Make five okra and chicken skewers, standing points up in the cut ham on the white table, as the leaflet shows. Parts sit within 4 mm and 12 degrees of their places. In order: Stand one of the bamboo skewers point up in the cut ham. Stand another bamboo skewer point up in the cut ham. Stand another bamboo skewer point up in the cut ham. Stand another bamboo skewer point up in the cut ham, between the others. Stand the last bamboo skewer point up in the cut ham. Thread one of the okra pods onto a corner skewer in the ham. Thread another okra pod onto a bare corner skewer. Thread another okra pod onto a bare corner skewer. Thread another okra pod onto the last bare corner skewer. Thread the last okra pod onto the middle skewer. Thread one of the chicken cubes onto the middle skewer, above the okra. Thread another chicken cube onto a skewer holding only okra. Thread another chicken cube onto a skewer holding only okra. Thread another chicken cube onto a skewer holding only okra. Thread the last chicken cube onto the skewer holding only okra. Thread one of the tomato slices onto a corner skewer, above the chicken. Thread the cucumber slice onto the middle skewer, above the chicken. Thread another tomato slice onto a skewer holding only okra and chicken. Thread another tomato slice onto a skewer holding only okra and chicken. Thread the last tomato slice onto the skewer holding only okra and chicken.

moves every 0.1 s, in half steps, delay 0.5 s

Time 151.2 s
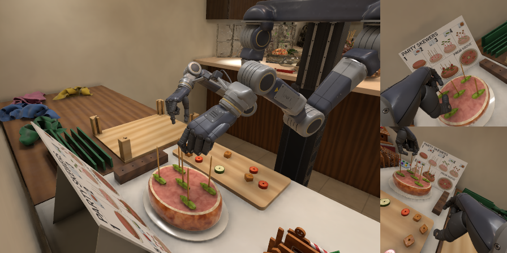C526 R491590453507594466433479428035t515512625i516581625m506544574r490540566l479539559e566587498 L507574372479597513581510557014t517474607i518433608m506457574r490460566l479461559e593568414

R505514498502508494500t500506499i500495499m500500499r500500499l500500499 L606502469494518517500
Rt500502500i499500500m499500500r500500499l501500500 L606504469494518515500
Rt500503500i500497500m500500499l500500499 L603508471494518515500
Rt500499500i500502500m500500501r500500501l500500501 L593512473494518515500
Ri500501500 L572512478498514512500
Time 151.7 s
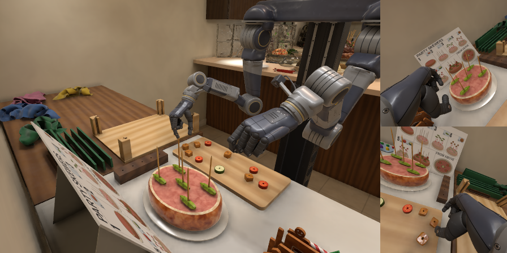C526 R494603450516595474417498444026t515517624i516574625m506543574r490540566l479539560e573587502 L536571363468594508587527540014t517474607i518433608m506457574r490460566l479461559e610579413

Rt500499500 L551510485499508508500
L526506493
Rl501500500 L509502499500502500500
hold
hold
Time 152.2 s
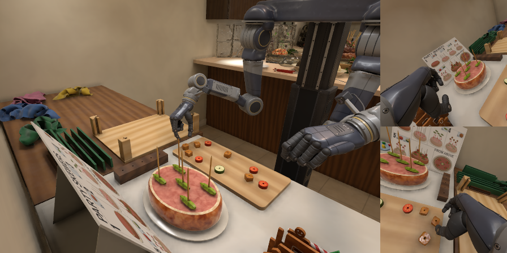C526 R494604450517595474416500446023t515520624i515573625m506543574r490540566l478539560e573587502 L562573355455589509588542524014t517474607i518433608m506457574r490460566l479461559e623584413

hold
R505514498500504500500
R507528492500506500500
R507532494500504500500
R505530498
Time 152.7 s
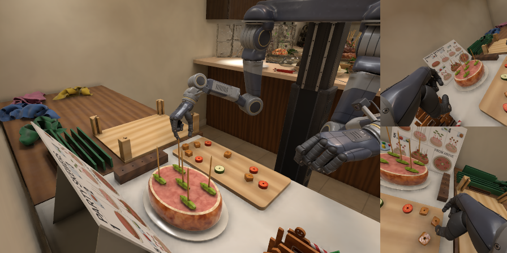C526 R494604450517595474416500446024t515520624i515574625m506543574r490540566l479539560e573587502 L567574354453588510587544521014t517474607i518433608m506457574r490460566l479461559e624584412

R504528500500502500500
R502524501
R502512501
hold
hold
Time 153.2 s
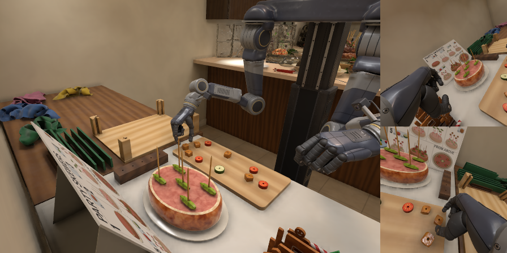C526 R495610448516595474414500448024t515520624i515574625m506543574r490540566l479539560e576587504 L567574354453588510587544521014t517474607i518433608m506457574r490460566l479461559e624584412

hold
Rt500505500i500496500
hold
Rt500505500i500496500
Rt500504500i500496500
Rt500504500i500496500
Rt500504500i500496500
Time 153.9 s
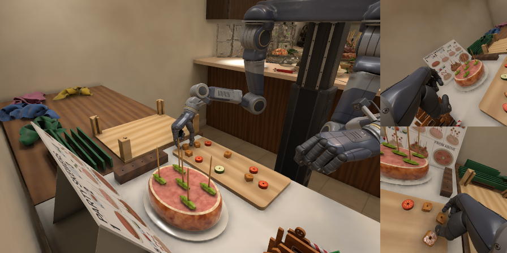C526 R495614448516595474414500449024t515520624i515574625m506543574r490540566l479539560e578587505 L567574354453588510587544521014t517474607i518433608m506457574r490460566l479461559e624584412

Rt500504500i500495500
Rt500502499i500497499m500500499r500500499l500500499
Rt500505499i500495499m500500497r500500497l500500497
hold
Rt500507499i500494499m500500497r500500497l500500497
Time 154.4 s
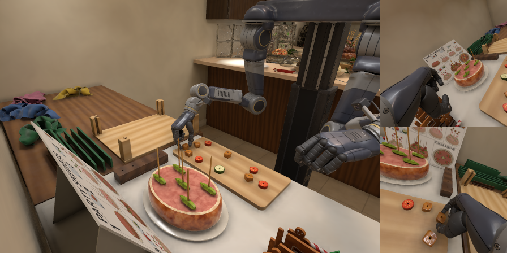C526 R495614448516595474414500449014t515527624i515568625m506543574r490540566l479539560e578587505 L567574354453588510587544521014t517474607i518433608m506457574r490460566l479461559e624584412

Ri501494499m500500497r500500497l500500498
Rm500500497r500500497l500500498
Rm500500497l500501498
hold
R501488503500502500500m500500498r500501499l500501499
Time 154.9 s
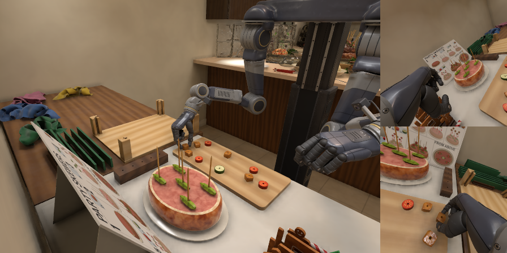C526 R495614448516595474414500449012t515528624i515566625m506544572r490540564l479539558e578587505 L567574354453588510587544521014t517474607i518433608m506457574r490460566l479461559e624584412

R502468501500506500500
R502446494499514502500
R504432484500524500500
R504428472500532500500
R507428460500536500500
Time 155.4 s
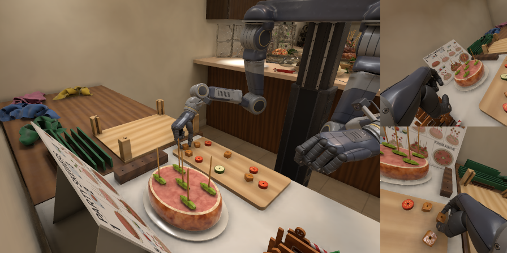C526 R495614448516595474414500449012t515528624i515566626m506544568r490540560l478540554e578587505 L567574354453588510587544521014t517474607i518433608m506457574r490460566l479461559e624584412

R508432452500536500500
R509440443500536500500
R509444437500536500500
R510448435500536500500
R510452433498536499500
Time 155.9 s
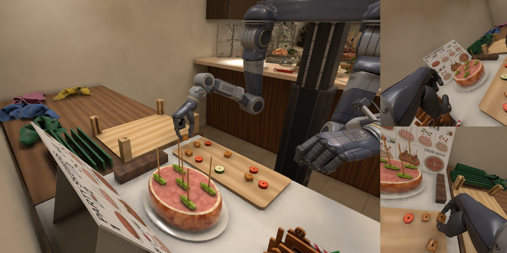C526 R496598443510595471405500468012t515528624i515566626m507544567r490541560l478541554e572587503 L567574354453588510587544521014t517474607i518433608m506457574r490460566l479461559e624584412

R510456429498536499500
R510460427500536500500 L501498503
R510462427501536498500
R509466424500536500500
R510468423500536500500
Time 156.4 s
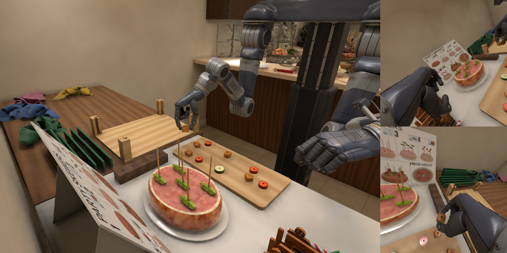C526 R497582426499595469400500503012t515528624i515566626m507544567r490541560l478541554e556585487 L567574353453588510587544521014t517474607i518433608m506457574r490460566l479461559e624584412

R510472423500536500500
R510476423500536500500
R510482423498534499500
R509488424498534499500t502505498r500501499
R509494437500528500500
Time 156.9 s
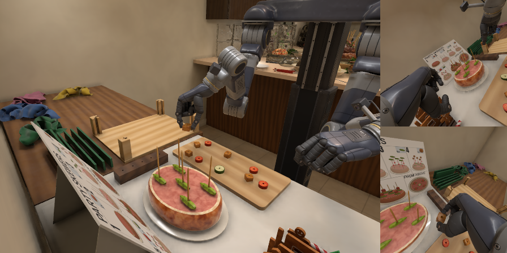C526 R499571405488595472407500538012t515528624i515566626m507544567r490541560l478541554e548573463 L567574354453588510587544521014t517474607i518433608m506457574r490460566l479461559e624584412

R506500455500520500500
R503502475498512499500
R501500492
hold
hold
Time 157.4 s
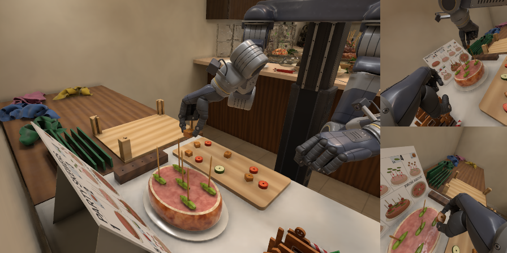C526 R501566385480595477424500564012t515528624i515566626m507544567r490541560l478541554e549558445 L567574353453588510587544521014t517474607i518433608m506457574r490460566l479461559e624584412

Rt500505499
hold
hold
R498500506
hold
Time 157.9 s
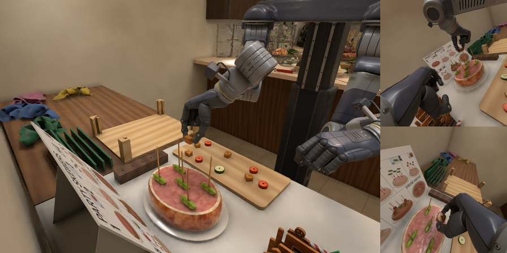C526 R502567378478595479431500572012t516528624i515566626m507544567r490542559l478541554e550549438 L567574353453588510587544521014t517474607i518433608m506457574r490460566l479461559e624584413

hold
R500498504500502500500
hold
R499498502
R487500495
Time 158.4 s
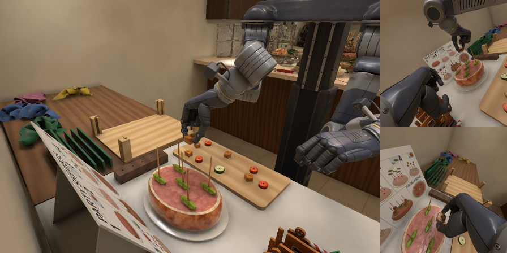C526 R502567378478595479430500572012t516528624i515566626m507544567r490542559l478541554e550550439 L567574353453588510587544521014t517474607i518433608m506457574r490460566l479461559e624584412

R475502488
R475510488
R483518494
R494524498
R499526502t499505499i501493498
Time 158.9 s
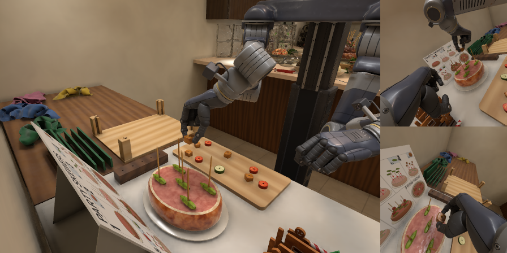C526 R502567378478595479431500572012t516528624i515566626m507544567r490542559l478541554e550549438 L567574353453588510587544521014t517474607i518433608m506457574r490460566l479461559e624584412

R503532503
R501542503
R502554501
R503566503
R503568503
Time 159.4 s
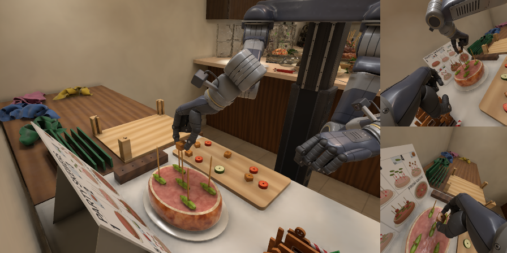C526 R496571375478595479431500573012t516528624i515566626m507544567r490542559l478541554e548547438 L567574353453588510587544521014t517474607i518433608m506457574r490460566l479461559e624584412

R501564503
R501550503
R503536503
R501518503
Rt501506500i500495499
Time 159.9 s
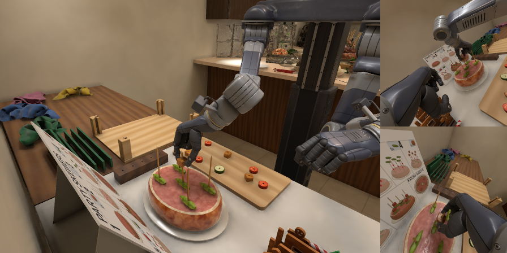C526 R497587375478595479431500573012t514528624i516565625m507544567r490542559l478541554e550552440 L567574353453588510587544521014t517474607i518433608m506457574r490460566l479461559e624584412

hold
hold
Rt501505499i500496499
Rt500501499i500498499
Rt500499500i501500500
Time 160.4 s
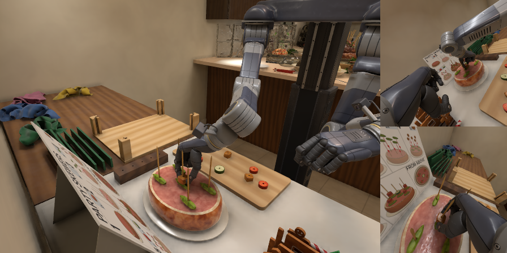C526 R497597375478595479431500572012t514528624i516565625m507544567r490542559l478541554e550553441 L567574353453588510587544521014t517474607i518433608m506457574r490460566l479461559e624584412

Rt500497500i501502500
Rt500497500i500503500
Rt500496500i500504500
Rt500496500m500500503r500499503l500499502
Ri500502500m500500505r500498503l501498503
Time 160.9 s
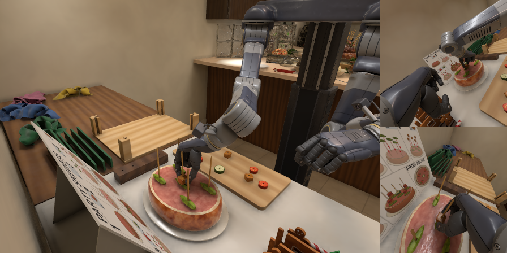C526 R497597375478595479431500572012t515528625i515566625m507544567r490542559l478541554e550553441 L567574353453588510587544521014t517474607i518433608m506457574r490460566l479461559e624584412

Rm500500506r500498504
Rt501500500r500499503l501499502
Rl500500502
Rm500500502r500500502
hold
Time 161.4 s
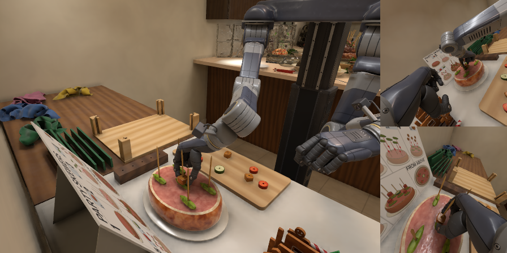C526 R497597375478595479431500572019t514523625i515571625m506544567r490541560l478540554e550553441 L567574353453588510587544521014t517474607i518433608m506457574r490460566l479461559e624584412

Rr500501502l500500501
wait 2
Lt501502504i499496506
Lt501512513i497485514
Lt500525517i497471516
Lt499532511i499468508
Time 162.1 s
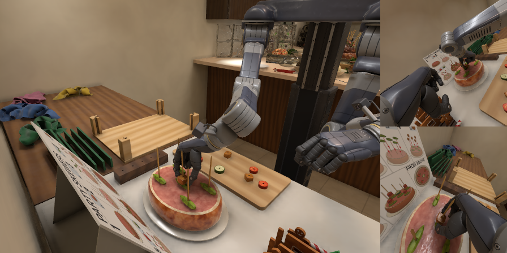C526 R497597375478595479431500572021t515522625i515571625m507543574r490540566l478539559e550553441 L567574353453588510587544521014t517474607i518433608m506457574r490460566l479461559e624584412

Lt499525504i501480501
Lt498513499i501492498
Lt498506499
hold
hold
hold
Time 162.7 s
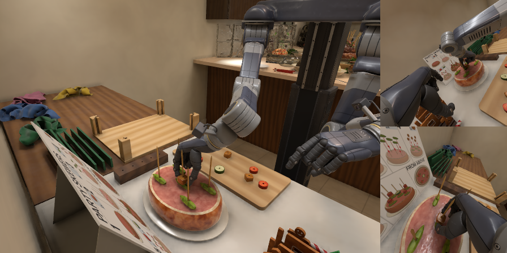C526 R497597375478595479431500572021t515522625i515571625m507543574r490540566l478539559e550553441 L567574353453588510587544521060t517503624i514398625m506457574r490460566l479461559e624584412

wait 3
R510482512 Lt500495501i500501500
R521462523499498502500 L500498506t500485501i500509500
R532444535503486503500 L492498522501508496500t500484501i500510500
R536432546507470505500 L481500544501516492500t500487500
R535430556508458507500 L470504568502524490500t500487500i500509499
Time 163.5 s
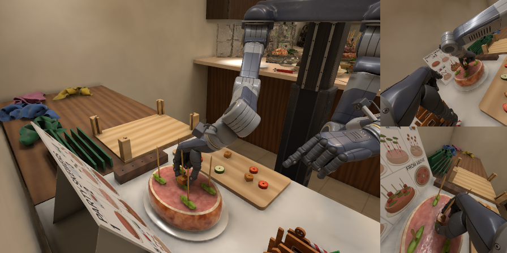C526 R497597375478595479431500572021t515522625i515571625m507543574r490540566l478539559e550553441 L567574353453588510587544521070t515512623i515399625m506457574r490460566l479461559e624584412

R527432564507450509500 L464508585502530488500t500486500i500511500
R519438574509444510500 L461512592501532485500t500487500i500512500
R508446582508444512500 L460516596499534485500t500491500i500512500
R495456588506444513500 L460522594499534485500t500498500i500504500m500500499
R484468592506444513500 L460526594499534485500t500501500i500502500m499500500
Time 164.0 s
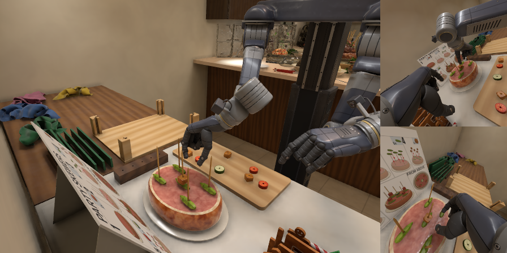C526 R505582384479595477418495557021t515522625i515571625m507543574r490540566l478539559e553566451 L563574362459590516591539511043t515493624i515412625m506457574r490460566l479461559e624584413

R475480593504444512500 L461528592499534487500i500502500e487496512
R469490593501446513500 L461530592497534486500t500496499i500507499m500500499r500500499l500500499
R465498594499446515500 L462536590495534485500t500497500i500502500m501500500r500500501l500501500
R461506592497446514500 L462540588494534487500t500497500i500503500r499500500l501500500
R458510589497446514500 L466542585493532489500t500495499i500504499m500500498r500500498l500500498
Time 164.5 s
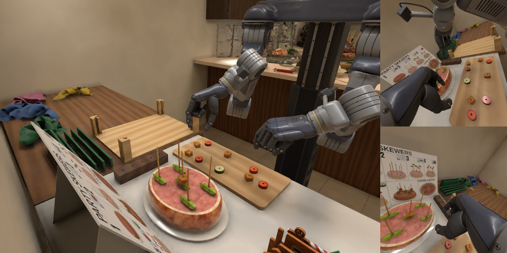C526 R507569404481594473402484511021t515522625i515571625m507543574r490540566l478539559e552578469 L554579386478594525595527484024t515480624i515426625m506457574r490460566l479461559e624585416

R459514585498446512500 L467546582493532489500t499500500i500499500m500500501r500500501l500500501
R460518583494446511500 L469550576493532489500t500501500r500500501l500500501
R458522583491446512500 L471550570493528491500
R461522581491448512500 L477542555494522493500
R467520577490450509500 L486532537495516496500
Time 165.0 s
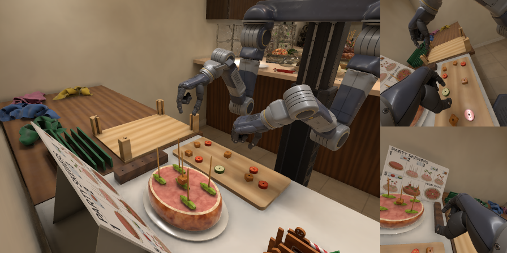C526 R497568430486592464412472461021t515522625i515571625m507543574r490540566l478539559e561587495 L544590411500597525587512452020t515478624i515430625m507457574r490460566l479461559e620584418

R479514562493460508500 L496516518499508497500
R490510543495472507500 L500504504
R499504521497484503500 L504498500
hold
hold
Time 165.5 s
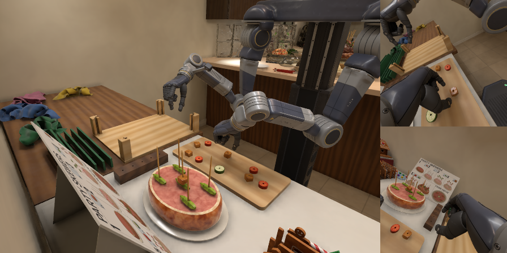C526 R486574453497589454445461427021t515522625i515572625m507543574r490540566l478539559e561587498 L536603430515598516572500431021t515478624i515428625m507457574r490460566l479461560e614582419

hold
hold
hold
hold
R505498498
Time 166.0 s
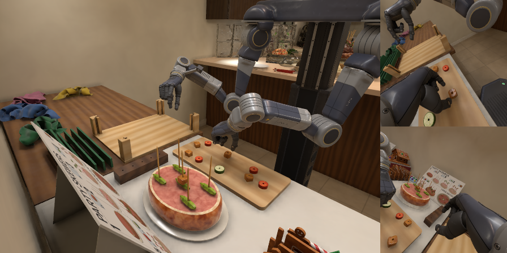C526 R483576461503587451460456420021t515522625i515572625m507543574r490540566l478539559e552585498 L536604431516597516571500429021t515478624i515428625m507457574r490460566l479461560e613581419

R506498496
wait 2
L507514505
L509528510500498500500
L510532508
L507530505
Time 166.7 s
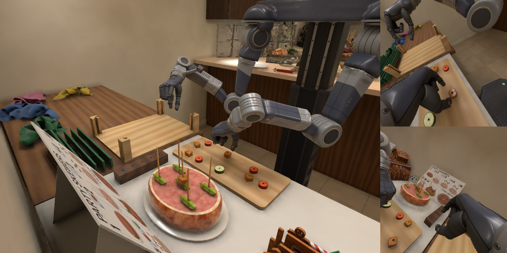C526 R484576460503587451460456420021t515522625i515572625m507543574r490540566l478539559e552585497 L536604431516597516571500429021t515478624i515428625m507457574r490460566l479461560e613581419

L504528501
L504524501
L504514500
L502502501499498502500
hold
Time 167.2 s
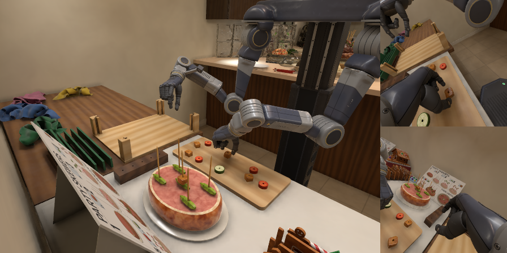C526 R484576460503587451460456420021t515522625i515572625m507543574r490540566l478539559e552585497 L537610432516597516571500430021t515478624i515428625m507457574r490460566l479461560e616583420

hold
Lt500497500i500504500
Lt500496500
Li500505500
Lt500497500i500505500
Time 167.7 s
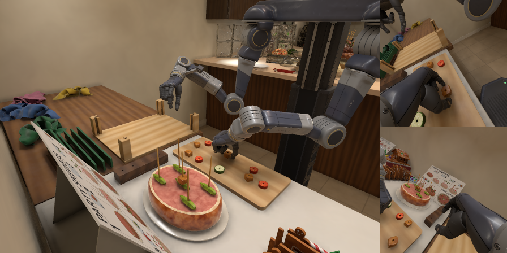C526 R484576460503587451460456420021t515522625i515572625m507543574r490540566l478539559e552585497 L537614433516597516572500430021t515478624i515428625m507457574r490460566l479461560e618583421

Lt500497500i500505500
Li500505500
Lt500497500i500505500
Lt500498500i500503499m500500499r500500499
Lt500495499i501505498m500500497r500500497l500500498
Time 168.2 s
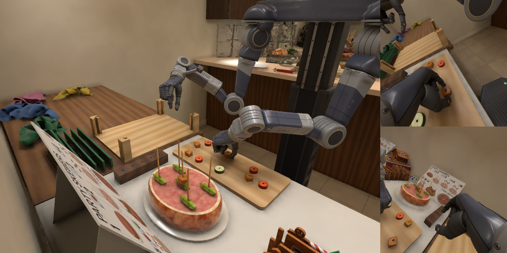C526 R484576460503587451460456420021t515522625i515572625m507543574r490540566l478539559e552585497 L537614433516597516572500430014t515474624i515433625m507457574r490460566l479461560e618583421

Ll501500497
Lt500493499i501506499m500500497r500500497
Lm500500497r500500497l501499497
Lm500500497r500500497
L503496499m500500497
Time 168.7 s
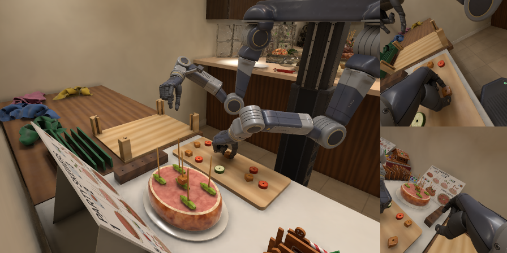C526 R484576460503587451460456420021t515522625i515572625m507543574r490540566l478539559e552585497 L537614433516597516572500430011t515473624i515437626m507457574r490460566l479461560e618583421

L503476499500496500500m500500497r500499498l500499498
L501450496500488500500
L498428482500472500500
L496414466500456500500
L492412448500450500500
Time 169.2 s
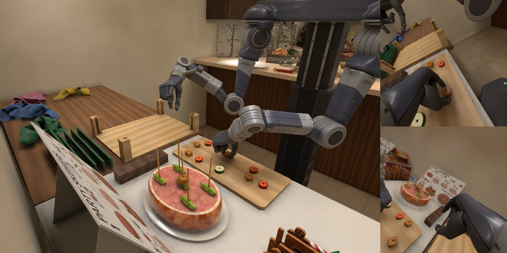C526 R484576460503587451460456420021t515522625i515572625m507543574r490540566l478539559e552585497 L537614433516597516572500430010t515472624i516437626m507456569r490460561l479460555e618583421

L491418434500448500500
L487428427500448500500e470488495
L484434419500448500500
L482440416500448500500
L482446412500448500500
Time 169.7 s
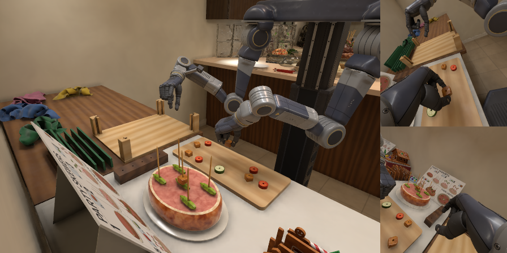C526 R484576460503587451460456420021t515522625i515572625m507543574r490540566l478539559e552585497 L536597427511598519587500451010t515472624i516437626m507456567r490459559l479459553e617583421

L483452410500448500500
L482458406498448499500
L482462406498448499500
L481466403500448500500t502494498r500499499
L480476405499450502500
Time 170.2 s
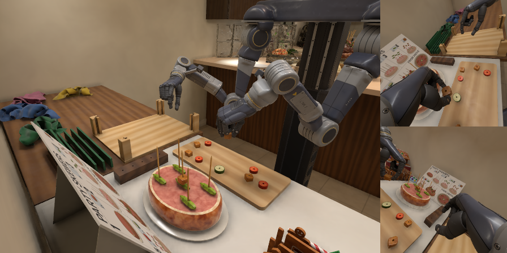C526 R484576460503587451460456420021t515522625i515572625m507543574r490540566l478539559e552585497 L530577403499597523600500505010t515472624i516437626m507456566r490459559l479459553e607578417

L482484412497454501500
L487494433498464499500
L492500454498476499500
L498502478497488501500
hold
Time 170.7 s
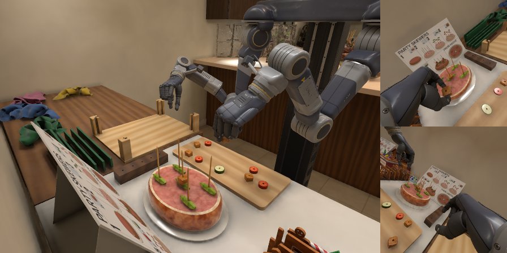C526 R484576460503587451460456420021t515522625i515572625m507543574r490540566l478539559e552585497 L524568378489597520587499549010t516472624i516437626m507456566r490459559l479459553e599572412

hold
hold
L502500501
hold
L496500505
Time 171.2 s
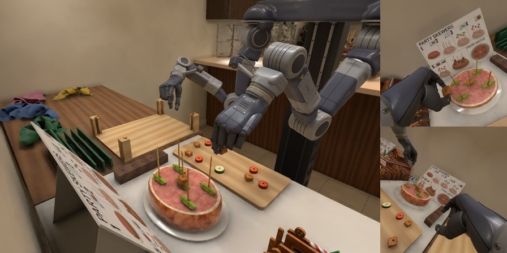C526 R484576460503587451460456420021t515522625i515572625m507543574r490540566l478539559e552585497 L521567364485597516572500569010t516472624i516437626m507456566r490458559l479459553e595568408

L482502513
L477506517
L484514513
L493520508t499494499
L499526504
L502532501
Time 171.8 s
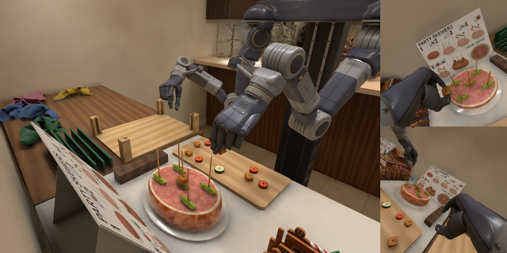C526 R484576460503587451460456420021t515522625i515572625m507543574r490540566l478539559e552585497 L519567365485598516573500569010t516472624i516437626m507456566r490458559l479459553e595568408

L502536501
L502548501
L502560501
L502568501
L501568503t502494499
